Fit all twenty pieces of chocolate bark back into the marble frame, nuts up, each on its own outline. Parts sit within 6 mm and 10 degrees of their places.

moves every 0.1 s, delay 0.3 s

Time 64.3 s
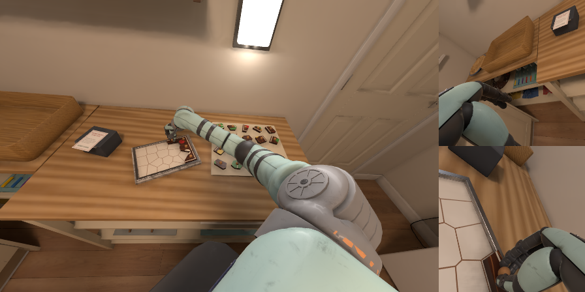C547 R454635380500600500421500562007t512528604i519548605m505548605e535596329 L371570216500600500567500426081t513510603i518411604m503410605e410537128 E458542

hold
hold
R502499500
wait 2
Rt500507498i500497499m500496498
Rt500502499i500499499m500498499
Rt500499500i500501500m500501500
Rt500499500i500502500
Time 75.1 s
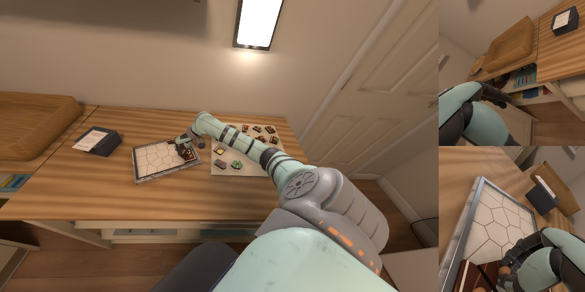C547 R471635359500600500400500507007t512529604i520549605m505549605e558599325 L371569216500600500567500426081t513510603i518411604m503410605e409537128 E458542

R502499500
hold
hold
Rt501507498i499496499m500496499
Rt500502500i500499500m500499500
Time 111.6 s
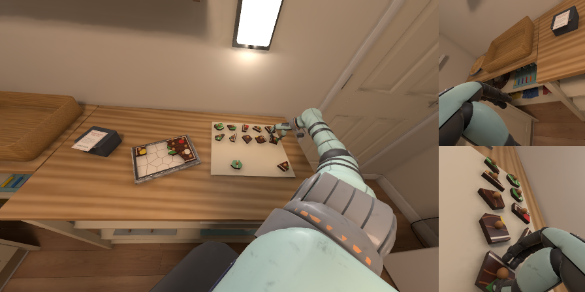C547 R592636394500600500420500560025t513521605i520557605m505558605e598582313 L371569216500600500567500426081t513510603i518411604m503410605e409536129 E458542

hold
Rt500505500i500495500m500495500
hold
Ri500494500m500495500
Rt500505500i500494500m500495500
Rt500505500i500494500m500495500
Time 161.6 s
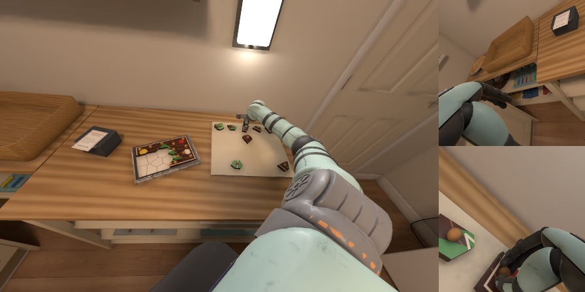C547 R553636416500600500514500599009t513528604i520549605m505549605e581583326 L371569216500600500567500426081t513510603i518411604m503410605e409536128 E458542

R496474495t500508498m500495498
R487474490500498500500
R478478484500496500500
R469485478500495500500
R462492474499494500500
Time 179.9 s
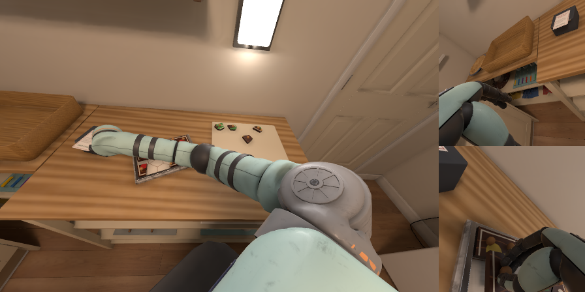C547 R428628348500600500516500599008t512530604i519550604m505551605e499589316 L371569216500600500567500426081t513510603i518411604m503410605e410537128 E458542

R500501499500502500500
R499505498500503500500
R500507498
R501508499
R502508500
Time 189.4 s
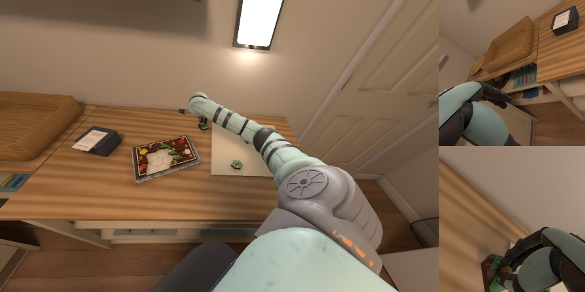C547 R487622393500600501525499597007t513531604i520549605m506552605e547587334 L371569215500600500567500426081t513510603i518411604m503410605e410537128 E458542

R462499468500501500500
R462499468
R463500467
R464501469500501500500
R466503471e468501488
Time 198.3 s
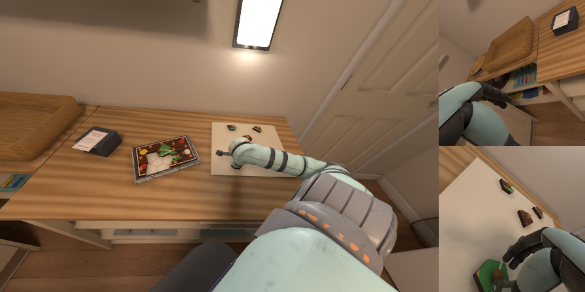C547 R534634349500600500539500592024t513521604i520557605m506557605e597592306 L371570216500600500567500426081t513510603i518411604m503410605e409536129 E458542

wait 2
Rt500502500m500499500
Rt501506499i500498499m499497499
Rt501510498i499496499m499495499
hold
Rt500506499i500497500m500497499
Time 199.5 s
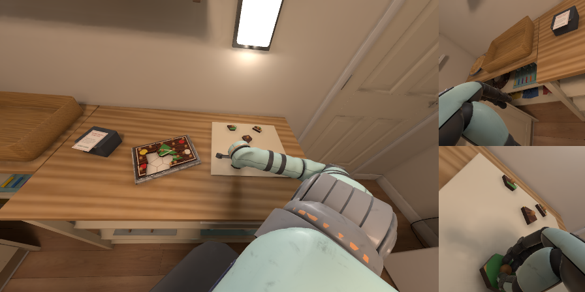C547 R534637349500600500539500592010t514530602i520553604m505552604e597593305 L371569216500600500567500426081t513510603i518411604m503410605e409536129 E458542

Rt501511497i500497499m500496498
Rt501510498
R500498499
R500493499t500505499i499497500m500497500
R501487500i499496499
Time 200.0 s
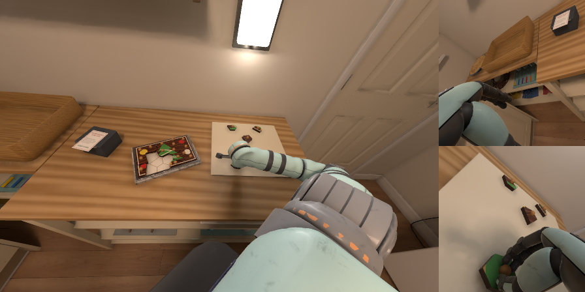C547 R534637349500600500539500592009t513530603i520552604m505552604e597593306 L371570216500600500567500426081t513510603i518411604m503410605e409536129 E458542

R500480501500499500500m500496499
R498475502500498500500t500506498i499495498m500495498
R495476508500495500500i499496499
R491479514500491500500m500496499
R486485520500487500500t500507498
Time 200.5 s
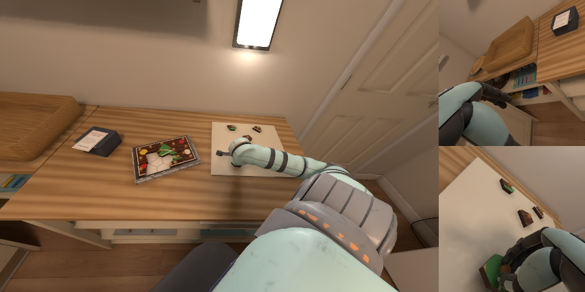C547 R534630349500600500538500592008t513531603i520552605m505551604e597591307 L371569216500600500567500426081t513510603i518411604m503410605e409536129 E458542

R482491523500485500500
R479495525500483500500
R477497525500481500500
R476498525501481501500
R475499524501482501500
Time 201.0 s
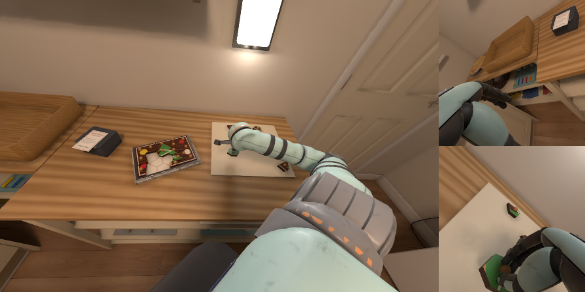C547 R526623359500600500518500598008t513530603i519551605m506550605e593587315 L371570216500600500567500426081t513510603i518411604m503410605e409536129 E458542

R473499521501481501500
R471499519501481501500
R469498516500481501500
R467498513500481501500
R466499509501481501500
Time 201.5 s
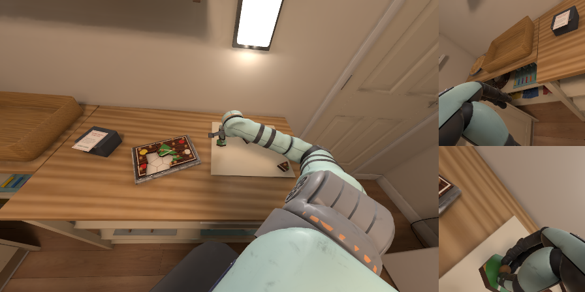C547 R512623372501600500482500598008t513530603i519551605m506550605e584587322 L371569216500600500567500426081t513510603i518411604m503410605e409536129 E458542

R466499505501482501500
R465499500500482501500
R465499496500481501500
R466499491500481500500
R467499487500481500500
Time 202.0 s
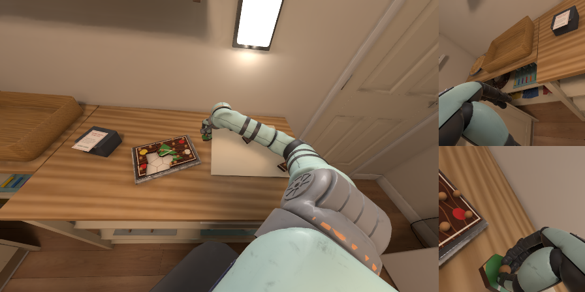C547 R493622378500600500449500586008t513531603i519551605m506550605e571589328 L371569216500600500567500426081t513510603i518411604m503410605e409536128 E458542

R469499483500482501500
R470498481500482501500
R472499479500481501500
R473499477500481501500
R474499475500482501500
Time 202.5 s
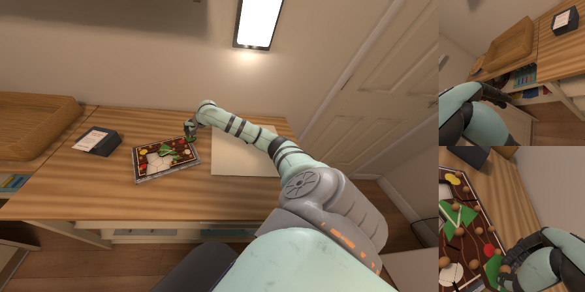C547 R475623371501600500422500563008t513530603i519551605m506550605e560590331 L371570216500600500567500426081t513510603i518411604m503410605e409536128 E458542

R476500475500482500500
R478501475500483500500
R481503476500484500500e484507497
R486506481499487500500
R490508486499491500500
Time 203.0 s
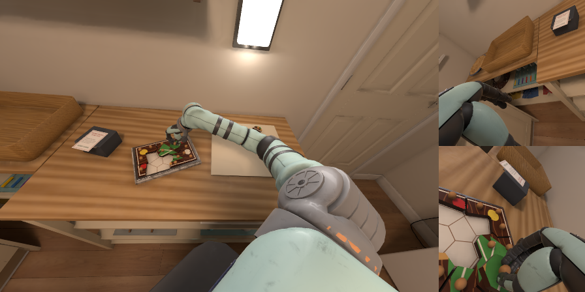C547 R460623359500600501405500532008t513530603i519551605m506550605e551591332 L371570216500600500567500426081t513510603i518411604m503410605e410537128 E458542

R495507491500495501500
R498505495500497501500
hold
hold
hold
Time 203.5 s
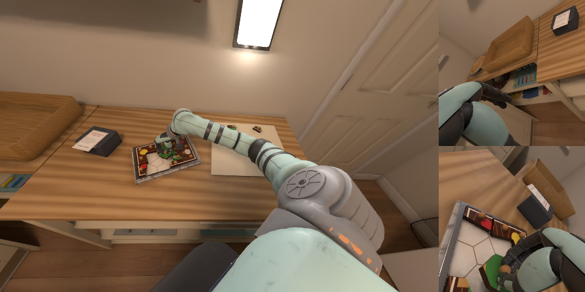C547 R454627351500600500401500514008t513530603i519551605m506550605e546595330 L371570216500600500567500426081t513510603i518411604m503410605e410537128 E458542

hold
R503502500500497500500
R504506500500494500500
R503509500
R501510500
R501508500
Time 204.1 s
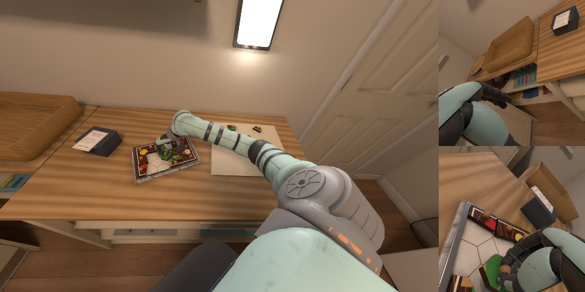C547 R454629351500600500400500509008t513530603i519551605m506550605e547595330 L371570216500600500567500426081t513510603i518411604m503410605e410537128 E458542

R501507500
R501505500
R502503500
R504502501
R504501502
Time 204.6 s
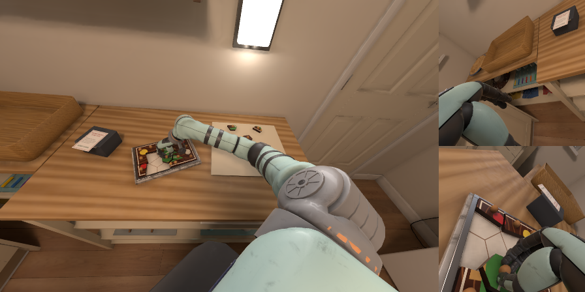C547 R454635351500600500400500508008t513530603i519551605m506550605e546597328 L371570216500600500567500426081t513510603i518411604m503410605e410537128 E458542

Rt499506498i500496499
R502499501
hold
hold
Rt500505499i500498500m500497499
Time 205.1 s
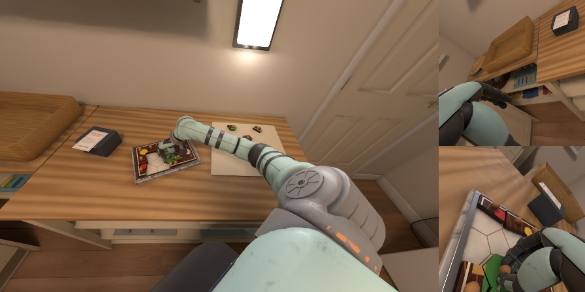C547 R455636352500600500400500508008t513530603i520551605m506550605e547597328 L371570216500600500567500426081t513510603i518411604m503410605e410537128 E458542

Rt500502500i500499500m500499500
R501498499t500499500i500501500m500501500
Rt500499500i500501500m500501500
Rt500498500i500502500m500502500
Rt500498500i500503500m500503500
Rt500496500i500504500m500505500
Rt500496500
Rt500495500m500503500
Ri500501500
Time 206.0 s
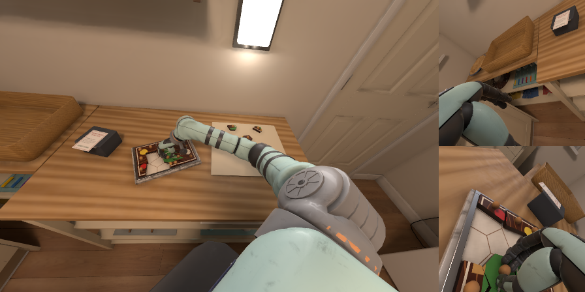C547 R455635352500600500400500508015t513527604i520555605m506554605e547597328 L371570216500600500567500426081t513510603i518411604m503410605e410537128 E458542

R501498500t500497500i500501500m500501500
R501494500
R501489500
R503482501
R506477502500501500500
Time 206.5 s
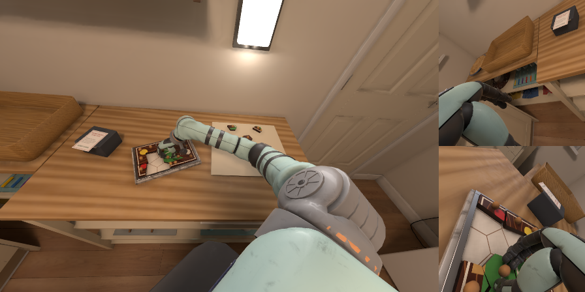C547 R455635352500600500400500508023t512522604i520557605m506557605e547597328 L371570216500600500567500426081t513510603i518411604m503410605e410537128 E458542

R514477507500504500500
R522480512500506500500
R531486517500509500500
R538492521500511500500
R543496523499512500500e533495495
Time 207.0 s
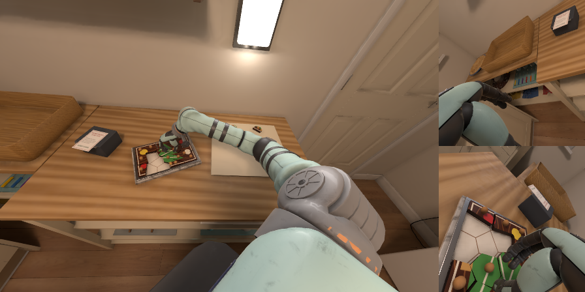C547 R461624355500600500401500514023t512522604i520557605m506558605e553591331 L371570216500600500567500426081t513510603i518411604m503410605e410537128 E458542

R545498524500512500500
R545499524500513500500
R545499524500513500500
R544499524500513500500
R544499524500513499500
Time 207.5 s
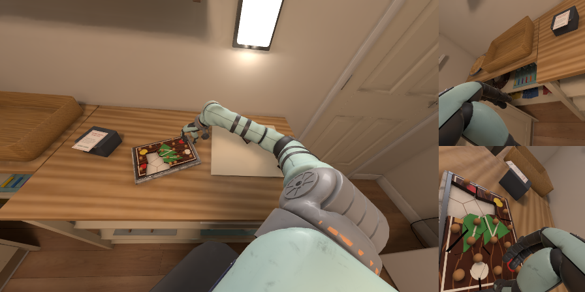C547 R484623367500600500407500536023t512522604i520557605m506558605e571587329 L371569216500600500567500426081t513510603i518411604m503410605e409537128 E458542

R544499524500513499500e522492491
R545499524500513500500e520494490
R545499524501513500500
R544499524501513499500
R544499524500513499500
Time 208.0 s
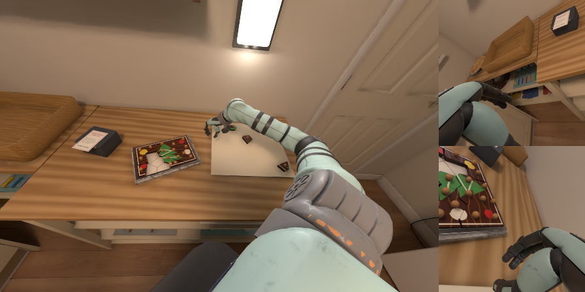C547 R508623381499600499419500558023t512522604i520557605m506558605e585582324 L371570216500600500567500426081t513510603i518411604m503410605e409537128 E458542

R545499524500513500500
R545498524500513500500
R544498524501513499500
R544499524501513499500
R544499524500513499500
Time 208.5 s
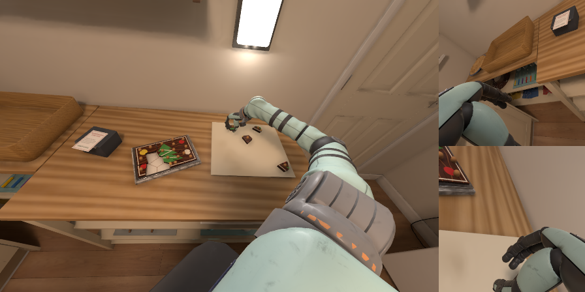C547 R532623395499600499435500576023t512522604i520557605m506558605e593577320 L371570216500600500567500426081t513510603i518411604m503410605e409536128 E458542

R544499524500513499500
R544501523501513500500
R541503522501512500500
R537506520500511499500
R530509516500509499500
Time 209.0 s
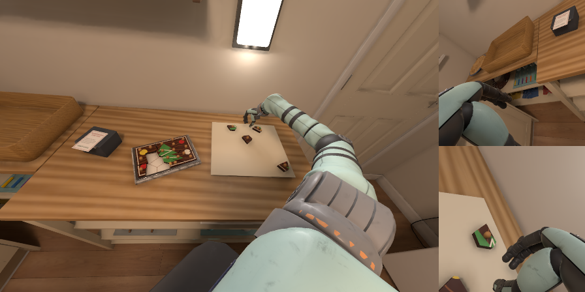C547 R557623408499600500456500590023t512522604i520557605m506558605e594575320 L371570216500600500567500426081t513510603i518411604m503410605e409536128 E458542

R522512512501507499500
R513511507501504499500
R505508503
R501504500
hold
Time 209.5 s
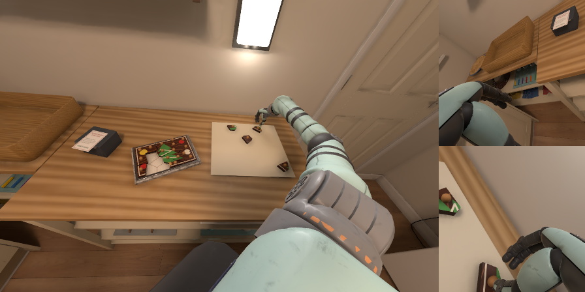C547 R572629417499600500470500595023t512522604i520557605m506558605e589577323 L371570216500600500567500426081t513510603i518411604m503410605e409536128 E458542

R500499499
hold
R500499499
R500504499
R500509499
R500510499
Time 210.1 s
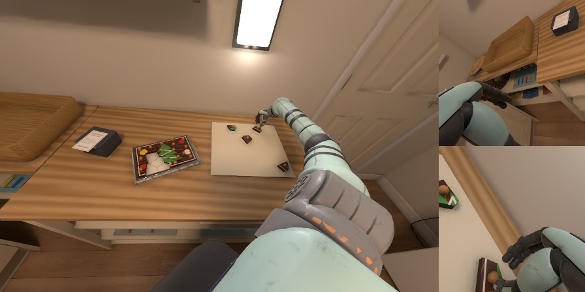C547 R572631417500600500470500595023t512522604i520557605m506558605e588578323 L371570216500600500567500426081t513510603i518411604m503410605e409536128 E458542

R500509499
R500506499
R500504499
hold
hold
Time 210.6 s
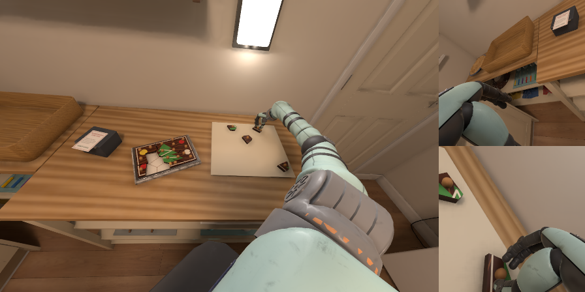C547 R572636417500600500470500595023t512522604i520557605m506558605e586581324 L371570216500600500567500426081t513510603i518411604m503410605e409536128 E458542

Ri500501500
hold
Rt500504500i500496500m500495500
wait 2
Rt500503500i500495500m500495500
Rt500498500m500495500
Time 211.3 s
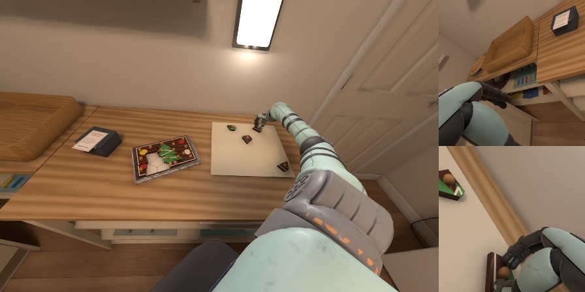C547 R572637417500600500470500595020t513523604i520556605m506556605e586581324 L371570216500600500567500426081t513510603i518411604m503410605e409536129 E458542

Ri500495500
Rt501500500i500499500m499500500
Rt501506499i499498499m500499499
Rt501510498i499497499m500497498
Rt501511497m500496498
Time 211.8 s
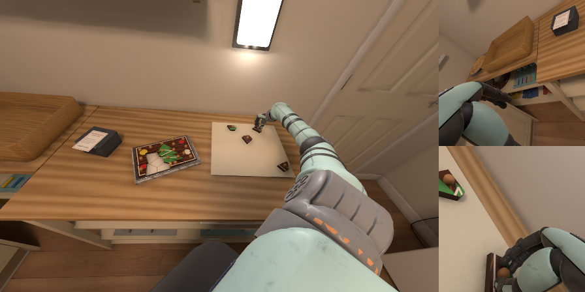C547 R572637417500600500470500595014t512523604i520550605m506549605e586581324 L371570216500600500567500426081t513510603i518411604m503410605e409536129 E458542

R501496499i499497499
R500491499i499496499m499496499
R499483499t500507498
R497476498
R490474496500498500500m500496498
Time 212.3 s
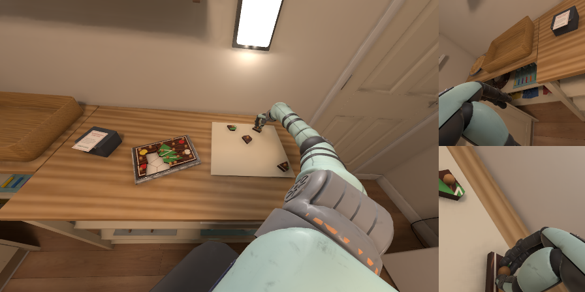C547 R572636417500600500470500595008t513528603i520549605m505548604e586581323 L371570216500600500567500426081t513510603i518411604m503410605e409536128 E458542

R480475493500495500500
R469481489500493500500
R460488486500491500500
R453494484500489501500
R450497481500488501500
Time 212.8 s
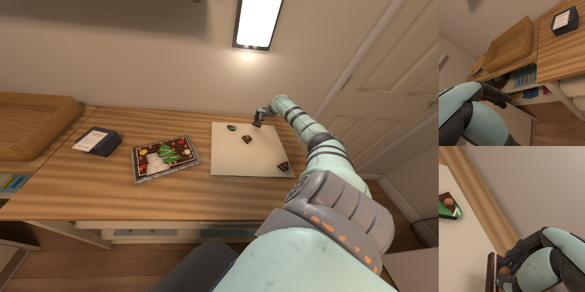C547 R565625415500600500465500594008t513528603i519549605m505547604e591575323 L371570216500600500567500426081t513510603i518411604m503410605e409536129 E458542

R449498479500487501500
R449498478499487501500
R450498476499487500500e489510504
R450498475500487500500
R451499474500487501500
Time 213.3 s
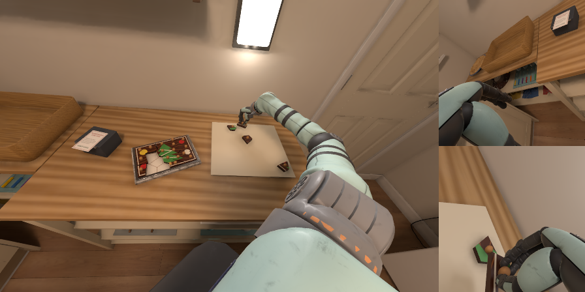C547 R539623405500600501446500584008t513528603i519549605m505547604e588577323 L371570216500600500567500426081t513510603i518411604m503410605e409536128 E458542

R452498473500488501500
R452498472500488501500
R453498470499487501500
R454499469499487501500
R455499468500488500500
